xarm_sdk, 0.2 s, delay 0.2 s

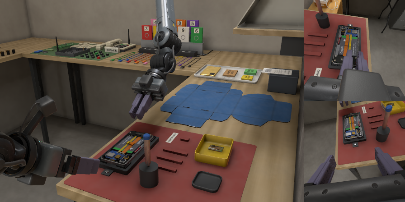R 272 -216 103, 0 82 -57, 100 0 -1, 90. L 251 81 79, -2 -86 -52, -100 5 -4, 13. Base. Camera 641 -583 426, -42 83 -37, 89 45 -2
right.set_servo_cartesian([271.7, -215.5, 102.6, -179.4, -55.0, 89.6])
right.set_gripper_position(811)
left.set_servo_cartesian([250.9, 81.2, 79.4, -175.9, -58.9, -96.5])
left.set_gripper_position(116)
base.move(0.0, 0.0, 0.0)

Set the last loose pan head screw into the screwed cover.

right.set_servo_cartesian([271.9, -215.3, 102.7, -179.4, -55.0, 89.6])
left.set_servo_cartesian([314.3, 131.6, 65.1, -171.5, -28.2, -117.3])
left.set_gripper_position(89)
base.move(-0.1, 0.2, 0.0)
